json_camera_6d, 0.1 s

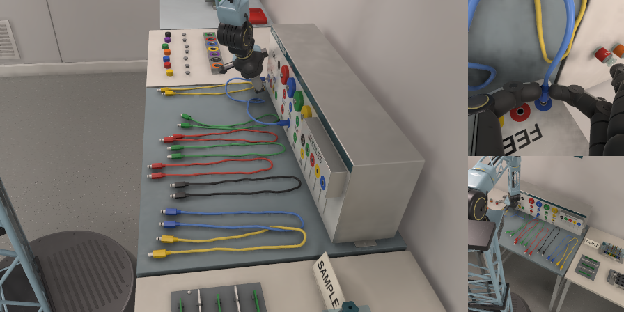R 85 -268 1431, 29 31 91, -22 -90 38, 9, tips 0 -18 158, 30 100 174, 0 14 161, -30 93 177. Camera 1566, 3 -79 -62
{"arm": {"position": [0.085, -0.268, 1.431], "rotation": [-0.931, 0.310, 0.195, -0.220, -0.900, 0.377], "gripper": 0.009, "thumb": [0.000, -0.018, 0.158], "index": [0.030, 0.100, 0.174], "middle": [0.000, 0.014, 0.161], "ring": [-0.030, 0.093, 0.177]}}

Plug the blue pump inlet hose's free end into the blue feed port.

{"arm": {"position": [0.091, -0.270, 1.431], "rotation": [-0.930, 0.310, 0.197, -0.221, -0.900, 0.376], "gripper": 0.000, "thumb": [0.000, -0.006, 0.151], "index": [0.030, 0.097, 0.176], "middle": [0.000, -0.006, 0.149], "ring": [-0.030, 0.094, 0.177]}}
